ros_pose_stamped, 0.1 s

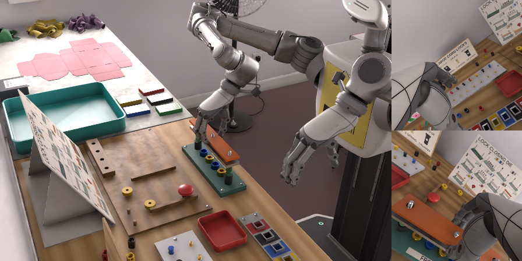R 518 -126 119, 1 1 -100, 100 1 1, 38, tips 14 22 134, 25 77 135, 7 77 136, -11 47 60. L 518 319 296, 0 0 -100, -100 0 0, 104, tips 9 10 133, 25 -112 135, 7 -113 135, -11 -113 131. Base. Camera 1088 926 882, -37 -76 -53, -90 44 0
right_pose: {position: {x: 0.5184, y: -0.1262, z: 0.1191}, orientation: {x: -0.703, y: -0.711, z: -0.006, w: 0.002}}
right_gripper: {position: 0.0382}
right_thumb: {thumb_x: 0.0140, thumb_y: 0.0225, thumb_z: 0.1339}
right_index: {index_x: 0.0252, index_y: 0.0769, index_z: 0.1354}
right_middle: {middle_x: 0.0066, middle_y: 0.0769, middle_z: 0.1356}
right_ring: {ring_x: -0.0107, ring_y: 0.0470, ring_z: 0.0601}
left_pose: {position: {x: 0.5184, y: 0.3192, z: 0.2961}, orientation: {x: 0.707, y: -0.707, z: -0.001, w: 0.001}}
left_gripper: {position: 0.1037}
left_thumb: {thumb_x: 0.0088, thumb_y: 0.0099, thumb_z: 0.1331}
left_index: {index_x: 0.0249, index_y: -0.1125, index_z: 0.1348}
left_middle: {middle_x: 0.0065, middle_y: -0.1126, middle_z: 0.1353}
left_ring: {ring_x: -0.0114, ring_y: -0.1131, ring_z: 0.1313}
base: {forward: 0.0000, left: 0.0000, turn_left: 0.000}

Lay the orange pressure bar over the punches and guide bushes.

right_pose: {position: {x: 0.5183, y: -0.1263, z: 0.1183}, orientation: {x: -0.703, y: -0.711, z: -0.006, w: 0.002}}
right_gripper: {position: 0.0237}
right_thumb: {thumb_x: 0.0140, thumb_y: 0.0505, thumb_z: 0.1259}
right_index: {index_x: 0.0237, index_y: 0.0623, index_z: 0.1320}
right_middle: {middle_x: 0.0065, middle_y: 0.0624, middle_z: 0.1311}
right_ring: {ring_x: -0.0107, ring_y: 0.0471, ring_z: 0.0602}
left_pose: {position: {x: 0.5183, y: 0.3192, z: 0.2961}, orientation: {x: 0.707, y: -0.707, z: -0.001, w: 0.001}}
